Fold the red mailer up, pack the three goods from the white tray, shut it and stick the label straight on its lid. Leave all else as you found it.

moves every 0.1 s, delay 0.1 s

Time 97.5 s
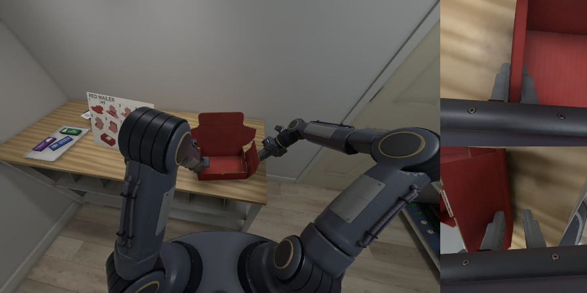C549 R545649359445584498584555502030e594560295 L473665362499587549600500503009e472547293 E500549

R473494498501500488500
R473499498500500489500
R474503498500500491496
R480505498500500494500
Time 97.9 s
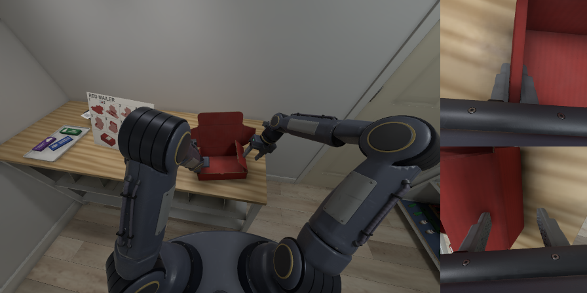C549 R534647359462592499592538502059e584554297 L473665362499587549600499503009e472547294 E500549

R486506498500499497492
R490507499500499498500
R491508499500500498490
R493509499500500497500
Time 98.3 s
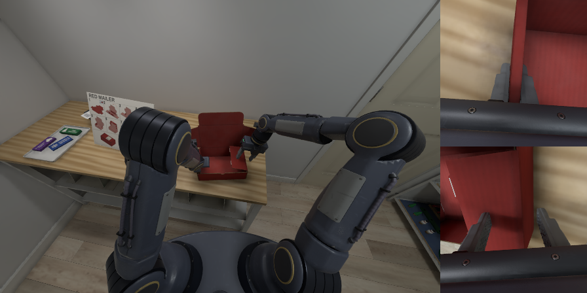C549 R528649359468595499595532503059e578554300 L473665362499587549600500503009e473547293 E500549

R497511499500500495500
R501511499501500494496
R502511499501500493490
R502510499500500492500
